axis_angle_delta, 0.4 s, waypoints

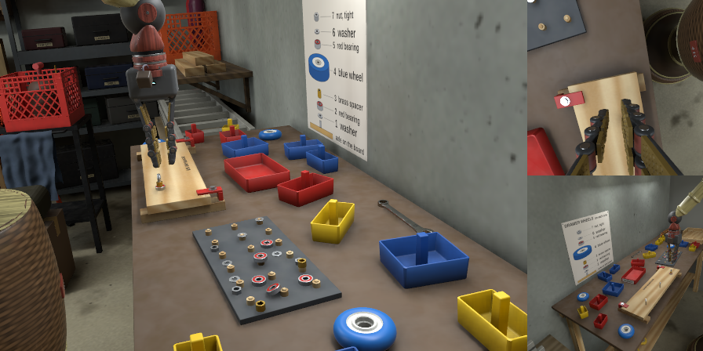R 439 19 128, 0 0 -100, -95 30 0, 17. Base. Camera 274 -958 387, 34 88 -31, 92 -39 -7

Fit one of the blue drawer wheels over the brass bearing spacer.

position: 2.3 -9.9 0.4; rotation: -0.02 0.02 -1.00 13.0; gripper: 5.8
base: 0.0 0.0 0.0
